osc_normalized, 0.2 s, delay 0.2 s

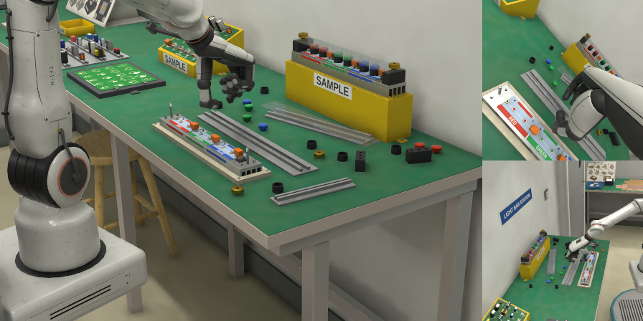R 593 96 78, 0 -5 -100, 100 5 0, 17, tips 24 40 155, 24 93 157, 9 62 105, -14 57 94, -31 55 85. Base. Camera -604 -1176 688, 64 66 -39, 71 -71 -3

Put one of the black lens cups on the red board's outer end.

[0.250, 0.174, -0.014, -0.060, -0.018, 0.124, 0.76, 0.000, 0.000, 0.000, 0.000, 0.000, 0.000, 0.000, 0.000, 0.000, 0.000, 0.000, 0.000, 0.000, 0.000, 0.000, 0.000, 0.000, 0.000]
